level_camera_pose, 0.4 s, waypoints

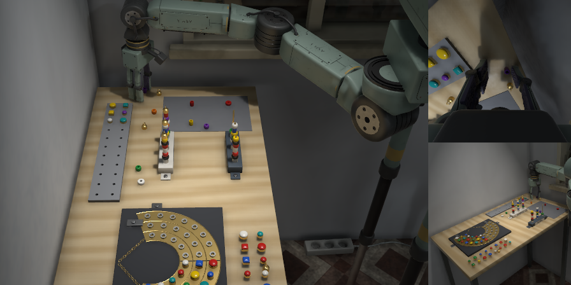R -193 911 1295, 0 100 0, 45 0 89, 48. Camera 1731, 1 65 76, 100 -2 0
R452728574500600500545500589048

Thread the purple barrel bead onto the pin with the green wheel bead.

R452728574500600500545500589033
